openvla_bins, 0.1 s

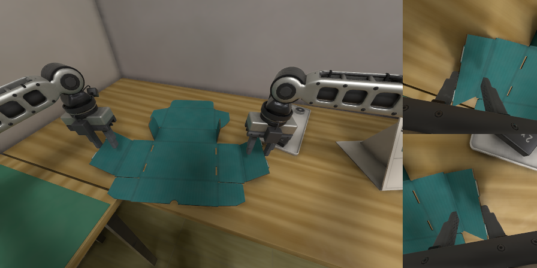R 169 49 480, -6 73 68, 100 9 -1, 42. L -295 30 499, 5 73 68, 100 0 -8, 42. Base. Head -4 43. Camera 1243, 0 -73 -68

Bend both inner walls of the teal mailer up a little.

120 124 125 128 128 128 93 136 125 124 128 128 128 94 128 128 128 128 128
